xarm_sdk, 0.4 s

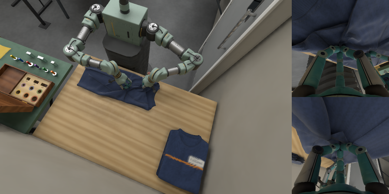R 411 161 836, 0 42 -91, -100 0 0, 2, tips 0 -11 145, 7 4 144, -8 4 144. L 354 280 838, 0 -35 -94, 99 -16 6, 1, tips 0 8 148, 7 -5 148, -7 -6 148. Base. Camera 777 414 1822, -32 -8 -94, -36 93 4
right.set_servo_cartesian([410.7, 161.5, 836.0, -179.9, 24.8, -90.0])
right.set_gripper_position(14)
right.move_thumb(0.0, -10.5, 144.6)
right.move_index(6.8, 4.0, 143.7)
right.move_middle(-8.2, 4.0, 143.6)
left.set_servo_cartesian([353.8, 279.6, 838.4, 176.1, 19.9, 79.5])
left.set_gripper_position(8)
left.move_thumb(0.0, 8.1, 148.4)
left.move_index(7.4, -5.0, 148.4)
left.move_middle(-6.9, -5.8, 148.1)
base.move(0.0, 0.0, 0.0)

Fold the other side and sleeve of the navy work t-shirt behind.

right.set_servo_cartesian([406.5, 161.6, 835.4, -179.9, 24.8, -90.0])
right.set_gripper_position(0)
right.move_thumb(0.0, -3.8, 141.4)
right.move_index(-2.1, -1.0, 138.6)
right.move_middle(-0.3, 0.0, 139.3)
left.set_servo_cartesian([343.4, 277.6, 837.5, 176.1, 19.9, 79.5])
left.set_gripper_position(37)
left.move_thumb(0.0, -8.0, 139.8)
left.move_index(-11.7, 6.9, 135.8)
left.move_middle(10.0, 6.0, 136.7)
